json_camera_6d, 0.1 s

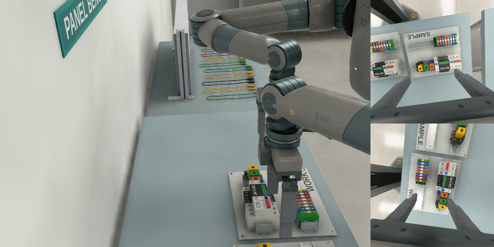R 268 54 1185, 6 88 47, -100 6 2, 88. L 198 181 883, 6 88 47, 0 47 -88, 128. Base. Camera 834, -6 -88 -47
{"right": {"position": [0.268, 0.054, 1.185], "rotation": [0.006, 0.470, -0.883, -0.998, 0.058, 0.025], "gripper": 0.088}, "left": {"position": [0.198, 0.181, 0.883], "rotation": [0.998, -0.051, -0.025, 0.002, 0.474, -0.881], "gripper": 0.128}, "base": [0.000, 0.000, 0.000]}

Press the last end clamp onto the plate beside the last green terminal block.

{"right": {"position": [0.267, 0.048, 1.182], "rotation": [0.006, 0.474, -0.880, -0.998, 0.058, 0.024], "gripper": 0.088}, "left": {"position": [0.198, 0.181, 0.882], "rotation": [0.998, -0.051, -0.025, 0.002, 0.474, -0.881], "gripper": 0.128}, "base": [0.000, 0.000, 0.000]}
